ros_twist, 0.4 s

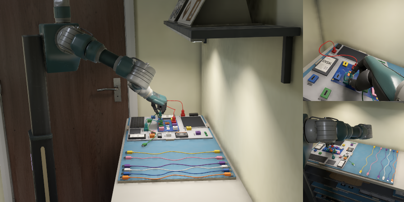R 514 -37 92, 18 33 -93, 93 -37 4, 4, tips 15 33 124, 16 60 125, 6 45 64, -10 42 57, -22 41 51. Camera -209 -1780 593, 35 91 -23, 93 -37 -3

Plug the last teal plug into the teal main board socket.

twist: {linear: {x: 0.003, y: 0.002, z: 0.001}, angular: {x: 0.00, y: 0.00, z: 0.00}}
gripper: {position: 0.000}
thumb: {thumb_x: 0.000, thumb_y: 0.000, thumb_z: 0.000}
index: {index_x: 0.000, index_y: 0.000, index_z: 0.000}
middle: {middle_x: 0.000, middle_y: 0.000, middle_z: 0.000}
ring: {ring_x: 0.000, ring_y: 0.000, ring_z: 0.000}
little: {little_x: 0.000, little_y: 0.000, little_z: 0.000}
